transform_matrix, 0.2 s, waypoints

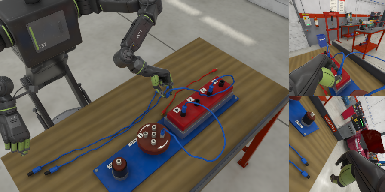R 433 -333 222, 0 -34 -94, 100 2 -1, 19, tips 15 23 124, 15 71 125, 7 43 74, -10 40 66, -21 39 59. L 599 207 241, 58 -5 -81, -26 -96 -13, 3, tips 16 -35 124, 16 -60 125, 7 -45 62, -10 -43 56, -22 -42 51. Base. Camera 1041 -313 1004, -49 44 -76, 67 75 0
right matrix: -0.020 1.000 -0.003 0.433 0.939 0.018 -0.343 -0.333 -0.343 -0.010 -0.939 0.222; gripper: 0.019; thumb: 0.015 0.023 0.124; index: 0.015 0.071 0.125; middle: 0.007 0.043 0.074; ring: -0.010 0.040 0.066; little: -0.021 0.039 0.059
left matrix: 0.768 -0.263 0.584 0.599 -0.290 -0.956 -0.050 0.207 0.571 -0.131 -0.810 0.241; gripper: 0.003; thumb: 0.016 -0.035 0.124; index: 0.016 -0.060 0.125; middle: 0.007 -0.045 0.062; ring: -0.010 -0.043 0.056; little: -0.022 -0.042 0.051
base: 0.000 0.000 0.000

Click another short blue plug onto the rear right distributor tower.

right matrix: -0.021 1.000 -0.003 0.433 0.939 0.018 -0.343 -0.333 -0.343 -0.010 -0.939 0.222; thumb: 0.016 0.022 0.124; middle: 0.006 0.043 0.074; ring: -0.010 0.040 0.065; little: -0.021 0.039 0.060
left matrix: 0.762 -0.258 0.594 0.605 -0.280 -0.958 -0.056 0.195 0.584 -0.124 -0.802 0.246; gripper: 0.000; thumb: 0.018 -0.049 0.119; index: 0.018 -0.045 0.120; middle: 0.007 -0.045 0.063
